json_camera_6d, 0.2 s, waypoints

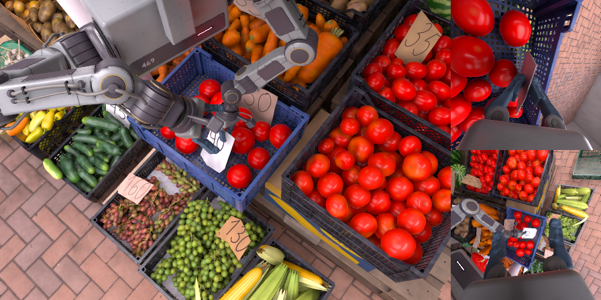R -21 -44 833, 60 22 77, -13 98 -18, 72. L 0 -44 1387, -10 77 63, -70 40 -60, 3. Base. Camera 1671, -6 -41 -91
{"right": {"position": [-0.021, -0.044, 0.833], "rotation": [0.791, -0.009, -0.612, -0.125, 0.976, -0.176], "gripper": 0.072}, "left": {"position": [0.000, -0.044, 1.387], "rotation": [0.711, 0.501, -0.493, -0.695, 0.397, -0.599], "gripper": 0.003}, "base": [0.000, 0.000, 0.000]}

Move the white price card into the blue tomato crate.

{"right": {"position": [-0.021, -0.044, 0.833], "rotation": [0.791, -0.009, -0.611, -0.125, 0.976, -0.176], "gripper": 0.072}, "left": {"position": [0.002, -0.054, 1.380], "rotation": [0.711, 0.501, -0.494, -0.696, 0.396, -0.599], "gripper": 0.035}, "base": [0.000, 0.000, 0.000]}
